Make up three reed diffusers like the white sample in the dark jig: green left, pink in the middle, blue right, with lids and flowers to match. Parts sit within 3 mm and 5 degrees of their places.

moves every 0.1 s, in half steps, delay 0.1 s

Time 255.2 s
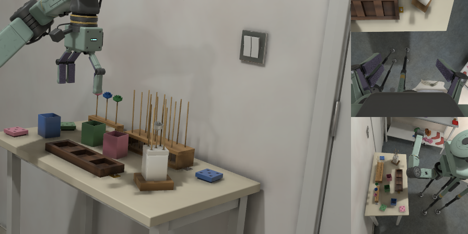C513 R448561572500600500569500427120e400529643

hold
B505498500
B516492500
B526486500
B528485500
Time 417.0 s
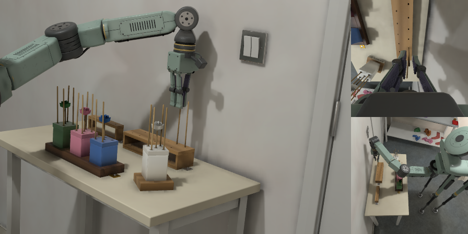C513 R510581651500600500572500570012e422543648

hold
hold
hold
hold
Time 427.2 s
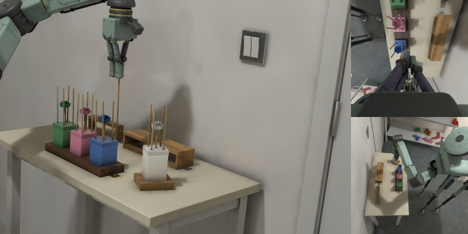C513 R463558625501600501571499570002e383530652

R491504495
hold
hold
hold
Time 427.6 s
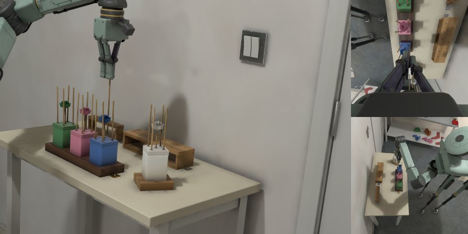C513 R459559624500600500571500570002e380531653

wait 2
R497502499
R496504495
R495504494
R495506494
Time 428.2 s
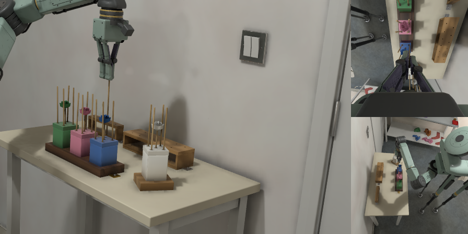C513 R458559623500600500571500570002e379531653

R496508497
R497510499
R500510500
hold
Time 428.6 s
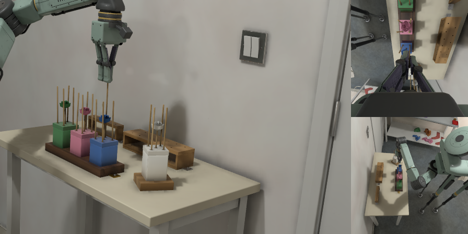C513 R457562622500600500571500570002e378532653

hold
hold
R498532501
R498566501501500497500
R498576501
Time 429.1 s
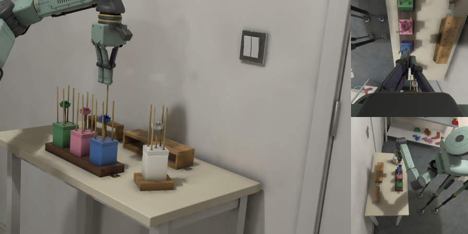C513 R457564623500600500571500570002e378533654

R499568498
R499548498
R500526500
R500510500
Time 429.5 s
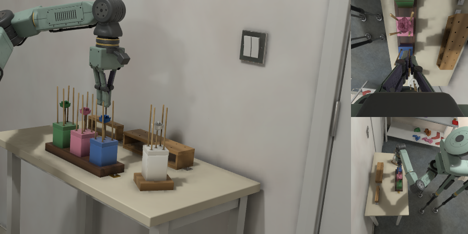C513 R457580622501600500571499570002e376540657

hold
hold
R501502502500500500510
R500502500500500500506
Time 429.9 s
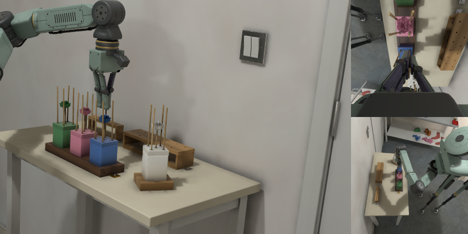C513 R457580622501600500571499570002e376540657

hold
hold
R498494501
R501476502
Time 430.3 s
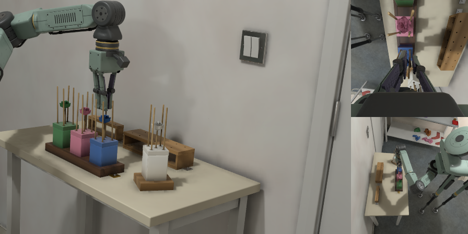C513 R457580622501600500571499570012e376540657

R500454500500500500540
R494446492500500500540
R483448484500500500540
R464448466500500500540
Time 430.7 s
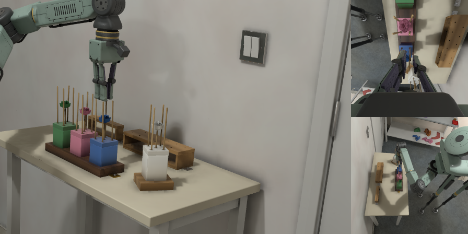C513 R456571621501600500571499570023e375535655

R446452448500500500540e469468481
R436468435500500500534
R432488432
R446512448499500503500
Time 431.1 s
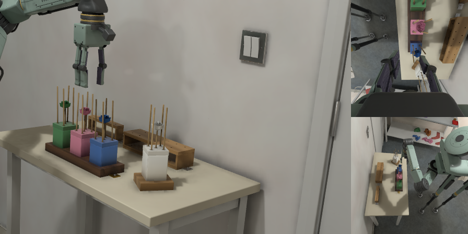C513 R444562610502600501571498570058e368530652

R464526466
R482522482
hold
hold
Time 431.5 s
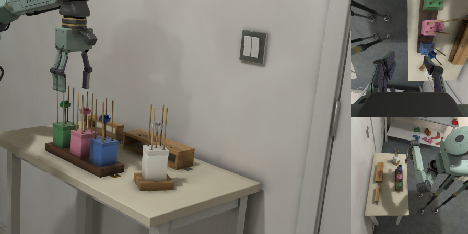C513 R437565603501600501571499570070e365531652

hold
hold
hold
hold
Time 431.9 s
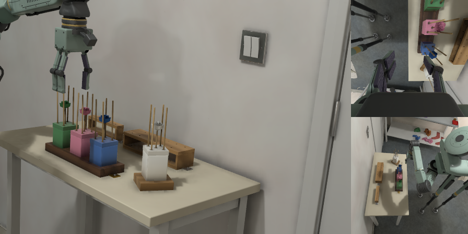C513 R437565603501600500571499570070e366531652

hold
hold
hold
hold
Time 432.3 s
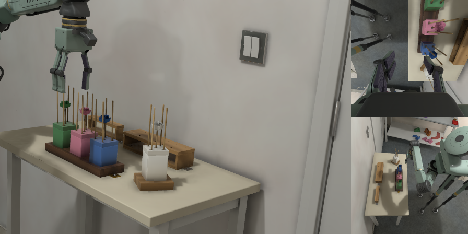C513 R437566603501600500571499570070e366531652

hold
hold
hold
hold
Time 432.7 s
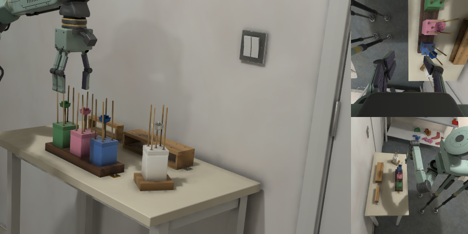C513 R437565603501600500571499570070e366531652

done
